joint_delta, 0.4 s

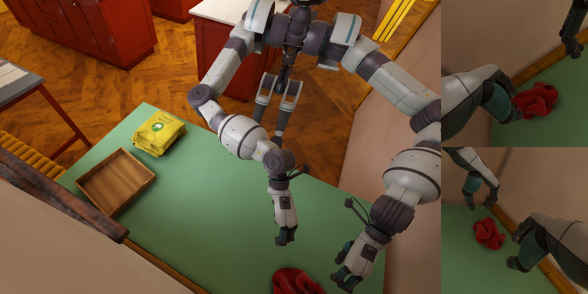R joints 93 14 -71 81 36 -63 46, 881 161 210, 20 9 -98, 91 36 22, 44, tips 21 26 153, 30 90 154, 5 91 154. L joints 104 53 -88 79 68 -40 25, 930 369 189, 18 -3 -98, -97 16 -18, 36, tips 22 -30 153, 30 -87 154, 6 -86 154. Torso joints 486. Base. Camera 1140 15 974, -54 -19 -82, -36 93 2

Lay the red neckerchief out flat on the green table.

R500501500501500500500501t500500500i500501500m500500500 L461455520393631551293497t500500500i500502500m500501500 B500500500
